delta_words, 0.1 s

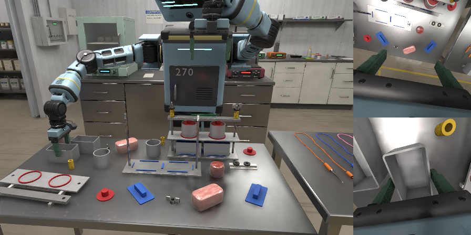R -547 535 988, -1 100 0, -8 0 -100, 79. L 115 84 834, 0 100 0, 100 0 -8, 110. Base. Camera 587, 0 35 94, 100 0 0

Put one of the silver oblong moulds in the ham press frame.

R right 0 close 22 L right 0
